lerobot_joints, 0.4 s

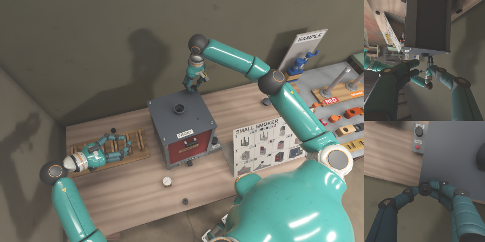R joints 116 36 -72 45 97 -103 -52, 618 -119 351, 0 0 -100, 4 100 0, 19, tips 0 -18 145, 12 18 146, -12 17 146. L joints 67 71 -19 71 -44 90 26, 538 276 402, 7 -92 -39, 100 7 1, 20, tips 0 20 146, 12 -18 147, -12 -18 147. Torso joints 453. Base. Camera 154 310 1109, 40 -31 -86, -60 -80 1
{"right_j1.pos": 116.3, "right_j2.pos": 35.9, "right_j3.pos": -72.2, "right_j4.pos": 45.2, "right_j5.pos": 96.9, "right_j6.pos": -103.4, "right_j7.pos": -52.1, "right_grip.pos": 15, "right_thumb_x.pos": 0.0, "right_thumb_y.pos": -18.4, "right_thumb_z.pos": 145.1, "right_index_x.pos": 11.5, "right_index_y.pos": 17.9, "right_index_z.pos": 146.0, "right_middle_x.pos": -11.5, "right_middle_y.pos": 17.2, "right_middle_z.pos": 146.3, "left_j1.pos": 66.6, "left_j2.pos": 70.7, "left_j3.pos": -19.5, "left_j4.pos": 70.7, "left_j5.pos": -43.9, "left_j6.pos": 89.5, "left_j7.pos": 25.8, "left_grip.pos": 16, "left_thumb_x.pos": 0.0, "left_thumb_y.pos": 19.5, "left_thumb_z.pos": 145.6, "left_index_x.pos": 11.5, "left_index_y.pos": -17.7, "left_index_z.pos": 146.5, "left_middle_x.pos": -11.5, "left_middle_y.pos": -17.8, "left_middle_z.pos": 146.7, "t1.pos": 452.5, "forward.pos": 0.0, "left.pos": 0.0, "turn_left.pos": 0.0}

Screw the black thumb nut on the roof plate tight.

{"right_j1.pos": 117.0, "right_j2.pos": 36.4, "right_j3.pos": -74.2, "right_j4.pos": 46.1, "right_j5.pos": 98.8, "right_j6.pos": -102.4, "right_j7.pos": -3.2, "right_grip.pos": 3, "right_thumb_x.pos": 0.0, "right_thumb_y.pos": -11.9, "right_thumb_z.pos": 143.2, "right_index_x.pos": 11.5, "right_index_y.pos": 13.6, "right_index_z.pos": 144.6, "right_middle_x.pos": -11.5, "right_middle_y.pos": 12.2, "right_middle_z.pos": 145.2, "left_j1.pos": 66.6, "left_j2.pos": 70.7, "left_j3.pos": -19.5, "left_j4.pos": 70.7, "left_j5.pos": -43.9, "left_j6.pos": 89.5, "left_j7.pos": 25.7, "left_grip.pos": 16, "left_thumb_x.pos": 0.0, "left_thumb_y.pos": 19.2, "left_thumb_z.pos": 144.9, "left_index_x.pos": 11.5, "left_index_y.pos": -17.6, "left_index_z.pos": 146.5, "left_middle_x.pos": -11.5, "left_middle_y.pos": -17.9, "left_middle_z.pos": 146.7, "t1.pos": 452.6, "forward.pos": -0.1, "left.pos": -0.1, "turn_left.pos": 0.0}
